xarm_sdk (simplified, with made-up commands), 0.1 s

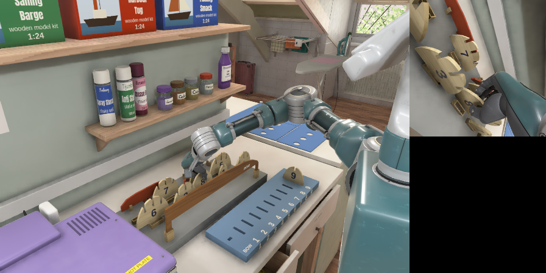R 572 -305 103, -19 -46 -87, 98 -14 -14, 13, tips 16 31 125, 21 59 125, 4 59 125, -12 59 122, -28 60 110. Base. Camera 146 503 686, 41 -81 -42, -89 -45 0
arm.set_servo_cartesian([571.7, -305.3, 103.5, -171.1, 28.7, 85.9])
arm.set_gripper_position(114)
arm.move_thumb(15.5, 31.3, 124.6)
arm.move_index(20.9, 59.1, 125.5)
arm.move_middle(4.2, 59.2, 125.3)
arm.move_ring(-12.4, 58.5, 121.5)
arm.move_little(-27.6, 60.4, 109.5)
base.move(0.0, 0.0, 0.0)

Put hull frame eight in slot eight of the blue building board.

arm.set_servo_cartesian([571.6, -305.5, 99.7, -171.2, 28.6, 85.8])
arm.set_gripper_position(30)
arm.move_thumb(14.5, 37.3, 124.7)
arm.move_index(20.9, 54.1, 125.5)
arm.move_middle(4.2, 54.2, 125.3)
arm.move_ring(-12.4, 53.5, 121.5)
arm.move_little(-27.6, 54.4, 109.5)
base.move(0.0, 0.2, 0.0)
